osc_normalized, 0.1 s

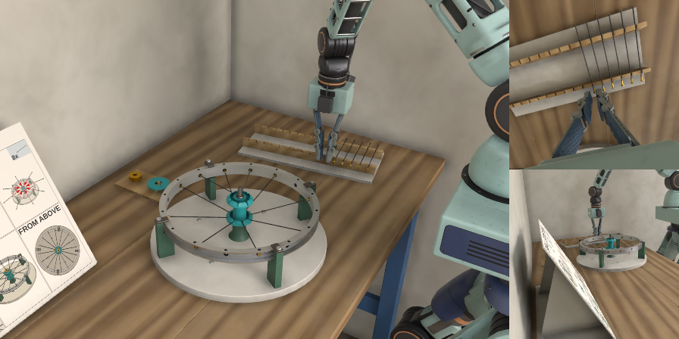R 455 -213 53, 0 0 -100, -99 -15 0, 12. Base. Camera -19 967 752, 42 -75 -51, -86 -51 3

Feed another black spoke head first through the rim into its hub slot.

[-0.002, 0.001, -0.022, 0.000, 0.000, 0.000, 0.82, 0.000, 0.000, 0.000]
